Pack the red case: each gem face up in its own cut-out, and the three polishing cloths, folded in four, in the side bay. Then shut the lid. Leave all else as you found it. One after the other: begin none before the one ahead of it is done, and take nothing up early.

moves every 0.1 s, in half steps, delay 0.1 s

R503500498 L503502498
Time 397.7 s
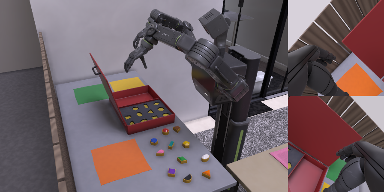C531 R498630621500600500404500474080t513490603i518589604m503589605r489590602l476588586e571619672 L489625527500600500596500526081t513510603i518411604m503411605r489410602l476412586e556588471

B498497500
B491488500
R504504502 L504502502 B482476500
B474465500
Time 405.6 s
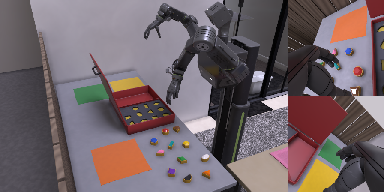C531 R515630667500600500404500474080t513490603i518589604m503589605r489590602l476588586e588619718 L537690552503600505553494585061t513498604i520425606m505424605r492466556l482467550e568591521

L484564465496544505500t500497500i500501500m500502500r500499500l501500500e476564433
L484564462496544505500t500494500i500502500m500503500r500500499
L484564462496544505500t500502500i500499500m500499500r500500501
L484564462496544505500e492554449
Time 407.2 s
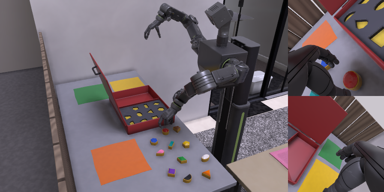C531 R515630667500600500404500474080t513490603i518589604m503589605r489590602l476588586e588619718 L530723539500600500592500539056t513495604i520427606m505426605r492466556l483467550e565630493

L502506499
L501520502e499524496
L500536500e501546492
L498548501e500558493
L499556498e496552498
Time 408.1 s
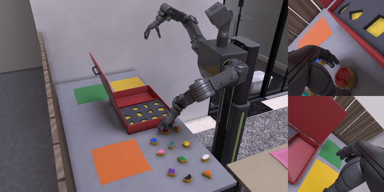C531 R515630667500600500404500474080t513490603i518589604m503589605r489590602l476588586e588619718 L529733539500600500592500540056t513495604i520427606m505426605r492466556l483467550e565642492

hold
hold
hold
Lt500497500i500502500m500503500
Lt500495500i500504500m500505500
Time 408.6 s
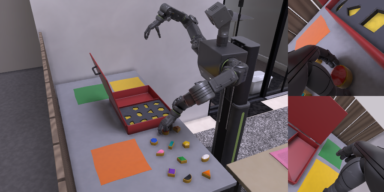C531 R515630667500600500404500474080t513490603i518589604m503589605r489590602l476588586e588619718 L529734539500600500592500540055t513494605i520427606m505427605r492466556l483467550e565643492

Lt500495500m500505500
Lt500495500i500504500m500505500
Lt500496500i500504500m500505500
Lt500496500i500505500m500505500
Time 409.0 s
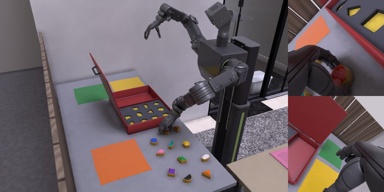C531 R515630667500600500404500474080t513490603i518589604m503589605r489590602l476588586e588619718 L529734539500600500592500540043t513488605i520432606m505433605r492466556l483467550e565643492

Lt500496500i500505500m500505500
Lt500496500i500506500m500505500
Lt499500500i500501500m500501500
Lt500494499i500503499m500502499r500500499l500500499
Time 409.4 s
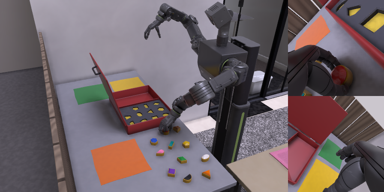C531 R515630667500600500404500474080t513490603i518589604m503589605r489590602l476588586e588619718 L529734539500600500592500540038t513487605i520437606m505437606r492466556l483467550e565643492

Lt501487498i499505499m500504498r500500497l500500498
Lt501484497i499507499m500507498
Li499507499r500500497l500500498
Lt501484497i499509498m500508498l500500498
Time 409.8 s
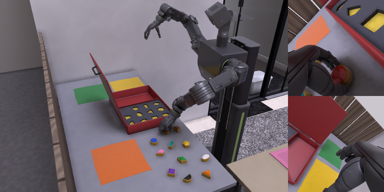C531 R515630667500600500404500474080t513490603i518589604m503589605r489590602l476588586e588619718 L529734539500600500592500540036t513485604i520436605m505437605r492466553l482467548e565643492

Lr500500498
L500500500r500500498l501500498
L501482502
L501458502500502500500r500500498l500500498
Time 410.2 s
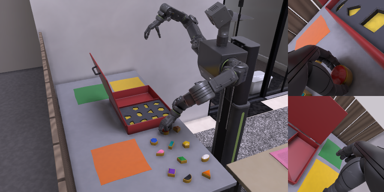C531 R515630667500600500404500474080t513490603i518589604m503589605r489590602l476588586e588619718 L529734539500600500592500540035t513485604i520437605m506438605r492467551l483467546e565643492

L503432508500510500500
L504414512500522500500
L505410521500532500500t502484497r500499498l500499499e533442473
L505414526500540500500e535452474
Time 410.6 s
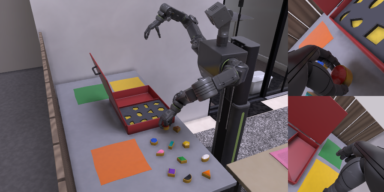C531 R515630667500600500404500474080t513490603i518589604m503589605r489590602l476588586e588619718 L529722541500600500595500532035t513485604i520437605m506438605r492466549l482467544e568635489

L506424535500544500500e532462476
L507436540500546500500e529478479
L507448550501548502500r499499499l500499499e521490482
L506460555501548502500e512502489
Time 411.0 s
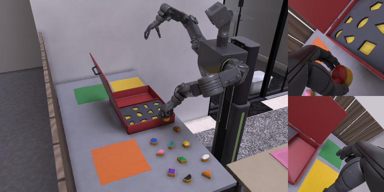C531 R515630667500600500404500474080t513490603i518589604m503589605r489590602l476588586e588619718 L530711547500600500600500509035t513485604i520437605m506438605r492465548l482466543e573630485

L508474561501548502500e498502501
L510486567500546500500
L509502573500546500500
L509518576500546500500
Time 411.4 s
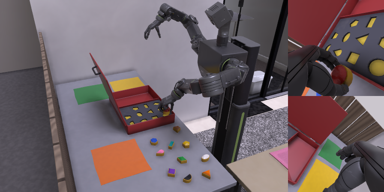C531 R515630667500600500404500474080t513490603i518589604m503589605r489590602l476588586e588619718 L531707557500600500599500484035t513485604i520437605m506438605r491465547l482465543e571630487

L509542576502546499500
L511560572502542499500
L509570556503530500500e461548538
L507570540e470552530
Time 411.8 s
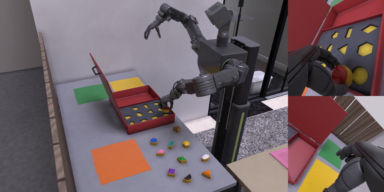C531 R515630667500600500404500474080t513490603i518589604m503589605r489590602l476588586e588619718 L532714568500600500593500463035t513485604i520437605m506438605r491465547l482465543e565635493

L505554521
hold
hold
L503508500500500500500
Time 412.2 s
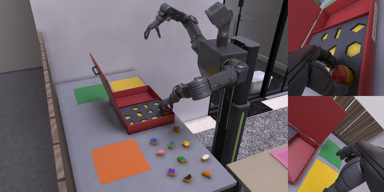C531 R515630667500600500404500474080t513490603i518589604m503589605r489590602l476588586e588619718 L533720570500600500592500460035t513485604i520437605m506438605r491465547l482465543e562640495

hold
hold
L502504499500502500500
L500506500500510500500
L497510500500518500500
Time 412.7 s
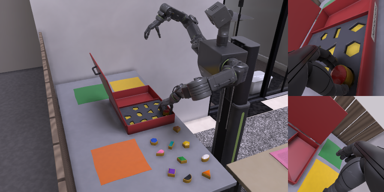C531 R515630667500600500404500474080t513490603i518589604m503589605r489590602l476588586e588619718 L533720570500600500591500459035t513485604i520437605m506438605r491465547l482465543e562640495

L497514500500518500500
L499514498
L502514499
L503514500
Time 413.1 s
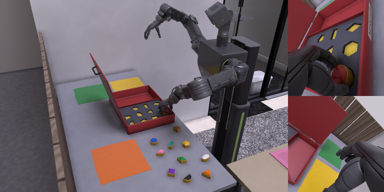C531 R515630667500600500404500474080t513490603i518589604m503589605r489590602l476588586e588619718 L532722570500600500588500452035t513485604i520437605m506438605r491465547l482465543e562640495

L503514500
L503514500
L502514499
L502514499
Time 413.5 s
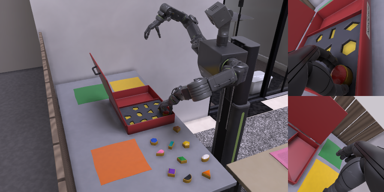C531 R515630667500600500404500474080t513490603i518589604m503589605r489590602l476588586e588619718 L532723571500600500588500452035t513485604i520437605m506438605r491465547l482465543e562641495

R503502500 L502502499
R502502499
R502502499 Lt500484497i500508499r500499500
hold
